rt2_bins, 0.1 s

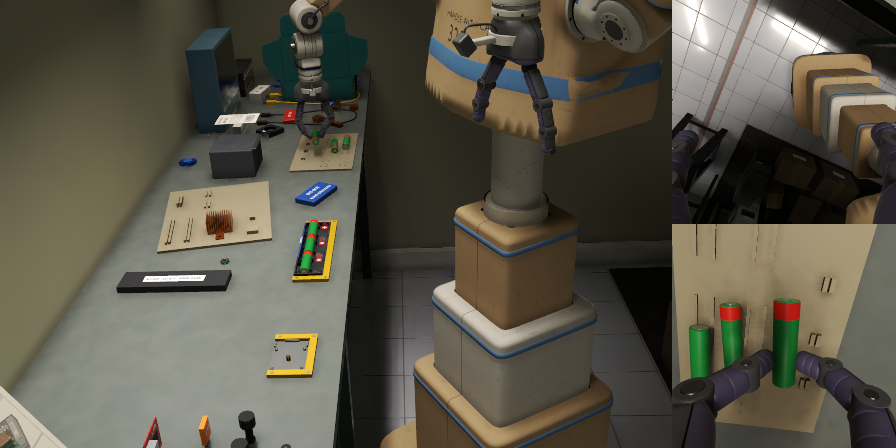R 150 -647 54, 1 0 -100, 91 -41 1, 12, tips 0 -14 146, 0 14 146. L 259 303 375, 0 0 -100, 0 -100 0, 126, tips 0 75 146, 0 -74 147. Base. Camera 853 1050 730, -35 -81 -46, -90 43 -8

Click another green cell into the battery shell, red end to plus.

0 140 146 133 127 129 144 254 128 128 128 128 128 128 128 128 128 128 128 128 0 128 128 128 128 128 128 128 128 128
